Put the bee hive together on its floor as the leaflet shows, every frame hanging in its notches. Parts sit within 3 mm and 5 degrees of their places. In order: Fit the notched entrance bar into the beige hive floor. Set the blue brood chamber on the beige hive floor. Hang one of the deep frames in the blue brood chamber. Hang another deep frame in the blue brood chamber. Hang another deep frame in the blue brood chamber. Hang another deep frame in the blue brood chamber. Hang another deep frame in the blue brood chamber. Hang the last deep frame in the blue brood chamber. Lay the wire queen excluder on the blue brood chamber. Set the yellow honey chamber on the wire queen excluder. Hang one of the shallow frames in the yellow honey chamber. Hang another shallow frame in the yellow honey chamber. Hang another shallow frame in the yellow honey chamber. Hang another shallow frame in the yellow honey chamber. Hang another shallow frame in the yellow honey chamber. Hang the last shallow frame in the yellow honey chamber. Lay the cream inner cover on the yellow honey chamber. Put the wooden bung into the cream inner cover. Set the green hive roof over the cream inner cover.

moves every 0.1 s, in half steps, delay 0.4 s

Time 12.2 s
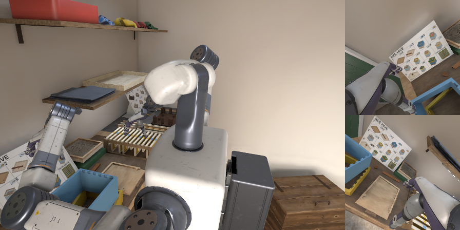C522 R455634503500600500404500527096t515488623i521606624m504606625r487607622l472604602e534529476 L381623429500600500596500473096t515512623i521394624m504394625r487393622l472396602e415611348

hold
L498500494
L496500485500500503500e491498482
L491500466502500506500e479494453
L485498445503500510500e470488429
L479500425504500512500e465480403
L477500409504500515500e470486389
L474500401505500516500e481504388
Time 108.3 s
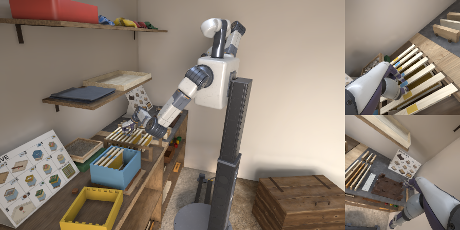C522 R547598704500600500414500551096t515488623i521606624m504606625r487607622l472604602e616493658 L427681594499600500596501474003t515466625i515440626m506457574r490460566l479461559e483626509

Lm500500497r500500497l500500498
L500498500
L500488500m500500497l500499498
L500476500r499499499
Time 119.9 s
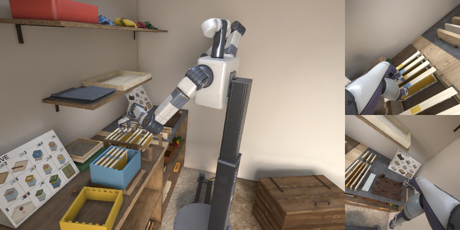C522 R547598704500600500414500551096t515488623i521606624m504606625r487607622l472604602e616493658 L420676596500600500597500474007t515469625i515437625m506457574r490460566l479461559e478622513

L500518500
L500514500
L500508500
hold
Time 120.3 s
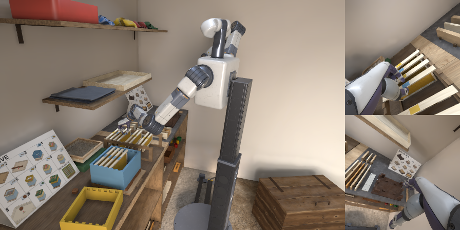C522 R547598704500600500414500551096t515488623i521606624m504606625r487607622l472604602e616493658 L420678596500600500596500473007t515469625i515437625m506457574r490460566l479461559e478623513

hold
Lt500493500i500503501
hold
Lt500493499i500504500
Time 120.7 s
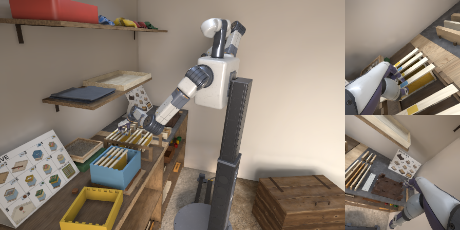C522 R547598704500600500414500551096t515488623i521606624m504606625r487607622l472604602e616493658 L420681596500600500596500473006t515469625i515439625m506457574r490460566l479461559e479623513

Lt500496499
Lt501492497i502508497m500500498r500499499l500499499
Lt501491497i502509497m500500497r500500497l501500497
Lt501490497i502510497
Lm500500497r500500497l501500497
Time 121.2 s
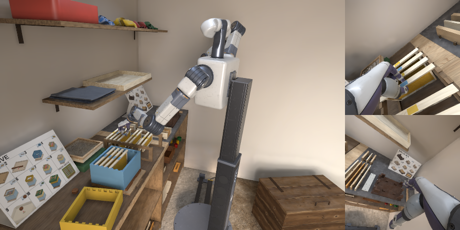C522 R547598704500600500414500551096t515488623i521606624m504606625r487607622l472604602e616493658 L420681596500600500596500473002t515465625i515440626m506457574r490460566l479461559e479623513

Lm500500497r500500497l500500498
hold
Li501509497m500500497r500500497l500500498
L500498500
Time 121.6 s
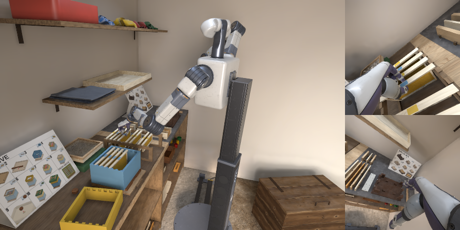C522 R547598704500600500414500551096t515488623i521606624m504606625r487607622l472604602e616493658 L420681595500600500596500473001t515465625i516441626m506456572r490460563l479461557e479623513

L500488500m500500497l500499498
L500474500m500500497r499499498
L500452500
L500432500
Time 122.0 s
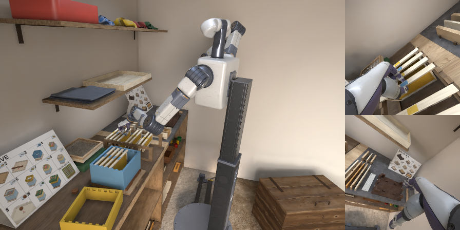C522 R547598704500600500414500551096t515488623i521606624m504606625r487607622l472604602e616493658 L420681596500600500596500473001t515465625i516441626m506456569r491460560l479461555e479623513

L499416498m500499499r500498499l500499499
L499404498499500498500e472476494
L501416494e474476492
L502430486
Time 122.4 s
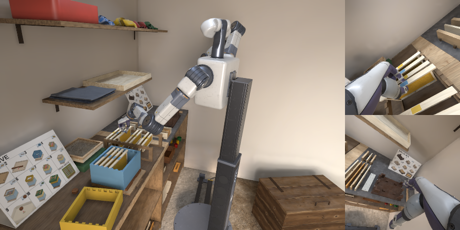C522 R547598704500600500414500551096t515488623i521606624m504606625r487607622l472604602e616493658 L420674596500600500596500473001t515465625i516441626m506456565r490459558l478460553e478623512

L507440464
L511444436
L517460414
L517472398
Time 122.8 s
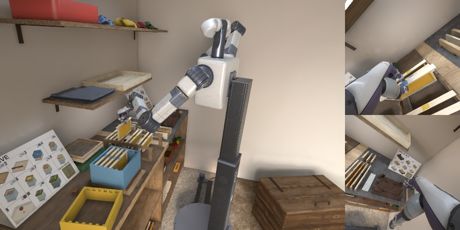C522 R547598704500600500414500551096t515488623i521606624m504606625r487607622l472604602e616493658 L420655595500600500596500473002t515465625i516441626m506455565r490457557l478459552e473618510

L519482391
L519488391e518470387
L518492392
L518494390
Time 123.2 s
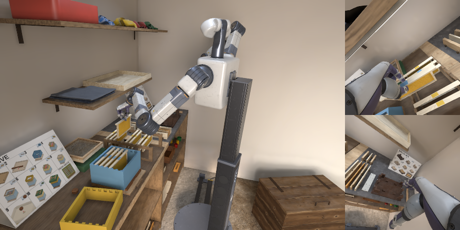C522 R547598705500600500414500551096t515488623i521606624m504606625r487607622l472604602e616493658 L423645583500600500596500473002t515465625i516441626m506455565r490457557l478459552e472616499

L519496391
L519496391500502500500
L519496391
L517496395
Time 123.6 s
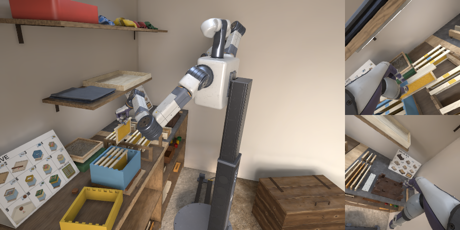C522 R547598704500600500414500551096t515488623i521606624m504606625r487607622l472604602e617493658 L427642556500600500596500473002t515465625i516441626m506455565r490457557l478459552e477610475

L515496415
L510498434e496358460
L508500448e473332488
L509502450e461318518
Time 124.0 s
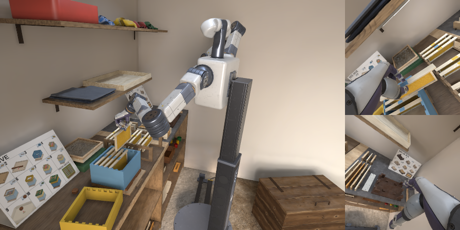C522 R547598704500600500414500551096t515488623i521606624m504606625r487607622l472604602e617493658 L432641533500600500596500472002t515465625i516441626m506455565r490457557l478459552e485594450

L511506436
L515510425
L511508436
L508510458
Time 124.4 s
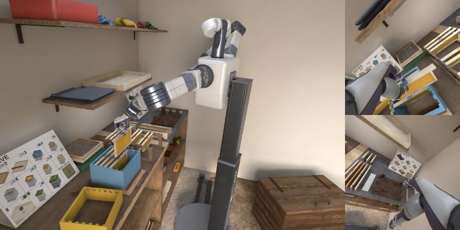C522 R547598704500600500414500551096t515488623i521606624m504606625r487607622l472604602e616493658 L434641519500600500596500472002t515465625i516441626m506455565r490457557l478459552e485562440

L502508480
hold
hold
hold
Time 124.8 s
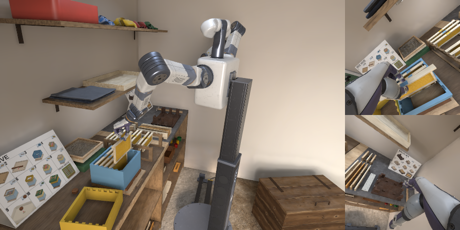C522 R547598705500600500414500551096t515488623i521606624m504606625r487607622l472604602e616493658 L437643506500600500596500472002t515465625i516441626m506455565r490457557l478459552e483536445

hold
hold
L500510497500498500500
L500524497
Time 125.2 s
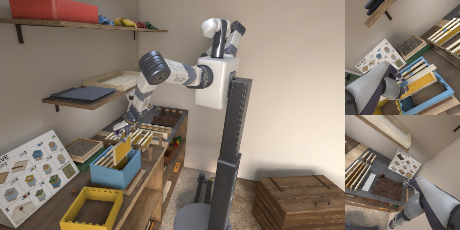C522 R547598704500600500414500551096t515488623i521606624m504606625r487607622l472604602e616493658 L437644504500600500596500472002t515465625i516441626m506455565r490457557l478459552e483536444

L500546497500498500500
L502568499t502491497
L502584499
L502584499
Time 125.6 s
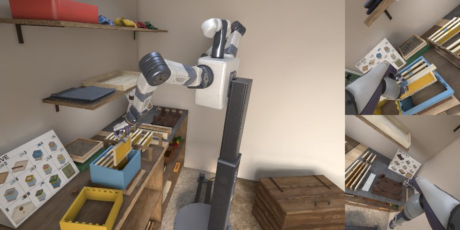C522 R547598704500600500414500551096t515488623i521606624m504606625r487607622l472604602e616493658 L437645504500600500596500473002t515465625i516441626m506455565r490457557l478459552e483537444

L502568499
L500548500
L501530502
L501520502
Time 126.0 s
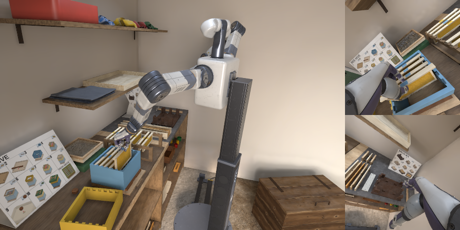C522 R547598705500600500414500551096t515488623i521606624m504606625r487607622l472604602e616493658 L437658504500600500596500473002t516465625i516441626m506455565r490457557l478459552e484553441

hold
L500504500
hold
hold
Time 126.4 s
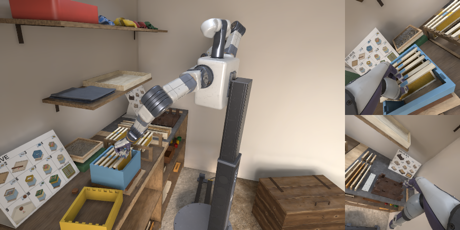C522 R547598704500600500414500551096t515488623i521606624m504606625r487607622l472604602e616493658 L438670504500600500596500473002t516465625i516441626m506455565r490457557l478459552e486566440

L497498500
L496498501502502499500
hold
L500500500500502500500
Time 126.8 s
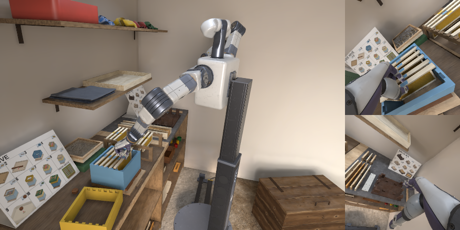C522 R547598704500600500414500551096t515488623i521606624m504606625r487607622l472604602e616493658 L438671504500600500596500473002t516465625i516441626m506455565r490457557l478459552e487568440

hold
hold
L501500502498500501500
L503500500497502502500
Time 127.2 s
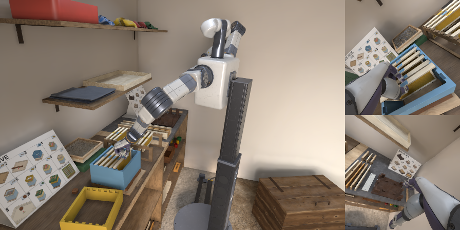C522 R547598704500600500414500551096t515488623i521606624m504606625r487607622l472604602e616493658 L437671504501600501596499473002t516465625i516441626m506455565r490457557l478459552e487568440

hold
hold
hold
L500502500
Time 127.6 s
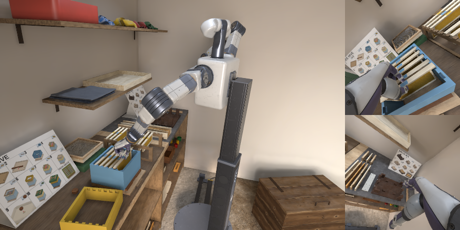C522 R547598704500600500414500551096t515488623i521606624m504606625r487607622l472604602e616493658 L437671504500600500596500472002t516465625i516441626m506455565r490457557l478459552e487568440

L497504500
L497506500502500499500
L500508500
L500508500
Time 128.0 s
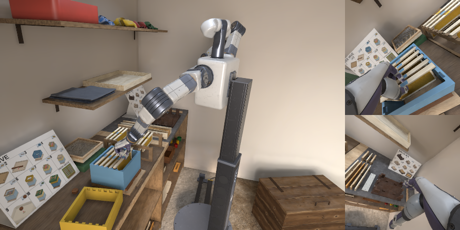C522 R547598704500600500414500551096t515488623i521606624m504606625r487607622l472604602e616493658 L438671504500600499596500471002t516465625i516441626m506455565r490457557l478459552e487568440

hold
hold
hold
Lt500495499i500505499
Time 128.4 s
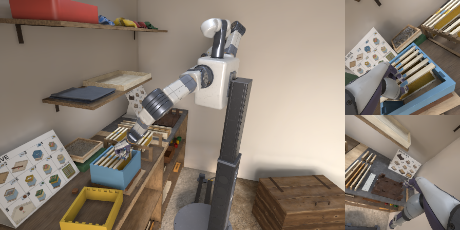C522 R547598704500600500414500551096t515488623i521606624m504606625r487607622l472604602e616493658 L437672504500600500596500471002t516465625i516441626m506455565r490457557l478459552e487569440

Lt499500500i500501500
Lt500502500i500498500
Lt500503500i500497500
hold
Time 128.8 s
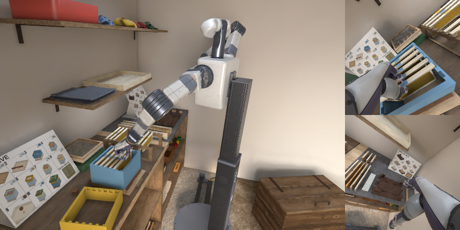C522 R547598704500600500414500551096t515488623i521606624m504606625r487607622l472604602e616493658 L437673504500600500596500471002t516465625i516441626m506455565r490457557l478459552e487570440

Li500498500m500500501r500500501l500500501
Lm500499503r500500503l500501504
hold
Lm500500502l501501502
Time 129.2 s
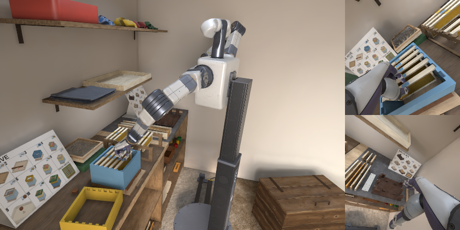C522 R547598704500600500414500551096t515488623i521606624m504606625r487607622l472604602e616493658 L437673504500600500596500471006t515468625i516438626m506455565r490457557l478459552e487570440

Li499500500m500500502r500501501l501500501
Lm500501501r500501501
Lm500501501
Lm500501501r500501501
L500494500
L500484500
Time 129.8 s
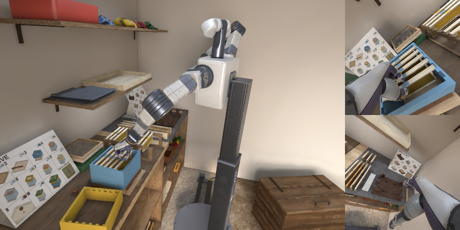C522 R547598704500600500414500551096t515488623i521606624m504606625r487607622l472604602e616493658 L437673504500600500596500471007t515468625i515437626m507455568r490458561l479460556e487570440

L499472506m500500502r500500502l500501501
L496460518l500501502
L488458540m500500502r500500502l500501502
L480468569m500500502r500500502l500500502
L472480591m500500502r500500502
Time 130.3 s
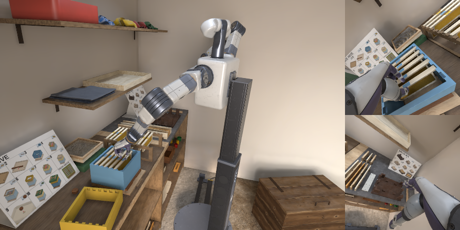C522 R547598704500600500414500551096t515488623i521606624m504606625r487607622l472604602e616493658 L437670504500600500596500471007t515468625i515437626m507456569r490459562l479460556e487568440

L470492602500500500500
L468502606m499500502r500501501l501500501
L467506607500498503500
L469506610
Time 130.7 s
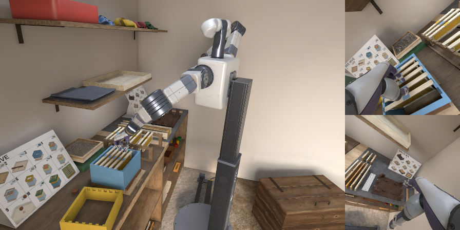C522 R547598704500600500414500551096t515488623i521606624m504606625r487607622l472604602e616493658 L434663515500600500596500471007t515468625i515437626m507456572r490459564l478461558e486570441

L469508607
L469510607
L469510607
L470510605
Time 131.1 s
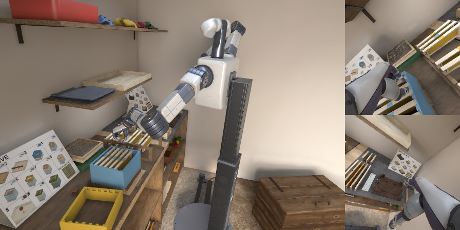C522 R547598704500600500414500551096t515488623i521606624m504606625r487607622l472604602e616493658 L427663538500600500596500472007t515468625i515437626m506456574r490460566l479461559e484596453

L468510606501498502500e474528606
L467512604
L465514605
L467516604
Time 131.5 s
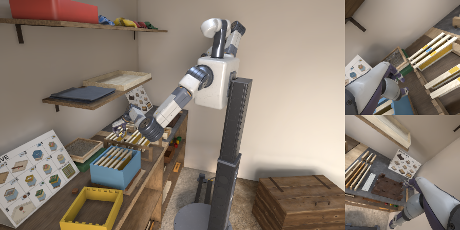C522 R547598704500600500414500551096t515488623i521606624m504606625r487607622l472604602e616493658 L420665561499600500596500472007t515468625i515437626m506456574r490460566l479461560e478612474

L466518600
L470522582500500500500
L476526557
L483526531500498500500
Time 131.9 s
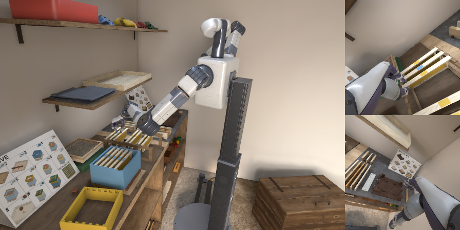C522 R547598704500600500414500551096t515488623i521606624m504606625r487607622l472604602e616493658 L412668583499600500596501473007t515468625i515437626m506456574r490460566l479461560e473617498

L493524511
L498518501
hold
hold
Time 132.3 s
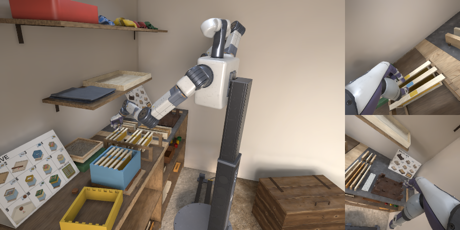C522 R547598705500600500414500551096t515488623i521606624m504606625r487607622l472604602e616493658 L406673599500600499596500473007t515468625i515437626m506456574r490460566l479461560e471616519

hold
L499506498
L498512497500502500500
L500516497
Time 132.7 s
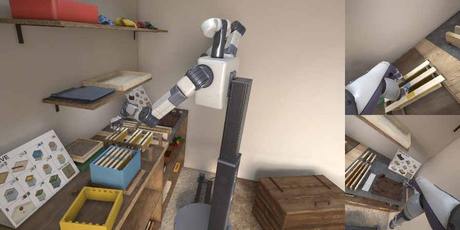C522 R547598704500600500414500551096t515488623i521606624m504606625r487607622l472604602e616493658 L406676600500600500597500474007t515468625i515437626m506456574r490460566l479461560e472616522

L500516500
L500516500
L500514500
L501510502
hold
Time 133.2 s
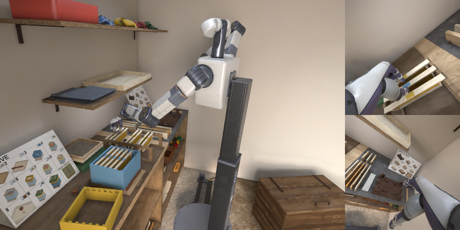C522 R547598704500600500414500551096t515488623i521606624m504606625r487607622l472604602e616493658 L406678600500600499596500473007t515468625i515437626m506456574r490460566l479461560e472616522

hold
Lt500494500i501506500
hold
Lt500494500i501506500
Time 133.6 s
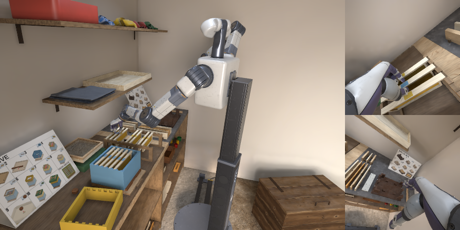C522 R547598704500600500414500551096t515488623i521606624m504606625r487607622l472604602e616493658 L406681600500600500596500473006t515468625i515438626m506456574r490460566l479461560e473617523

Lt500496498i500505498
Lt500491497i501509497m500500498r500499498l500500498
Lt501491497m501500497r500500497
Lt501489497i502509497l500500497
Lt501490497m500500497r500500497
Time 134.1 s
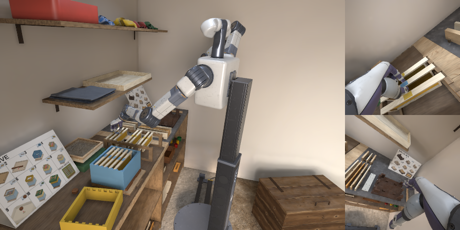C522 R547598704500600500414500551096t515488623i521606624m504606625r487607622l472604602e616493658 L406681600500600500596500473003t515466626i516440627m506456574r490460566l479461560e473617523

Lm500500497r500500497l501499498
Lm500500497l501499498
Lm500500497r500500497l500499498
L500498500
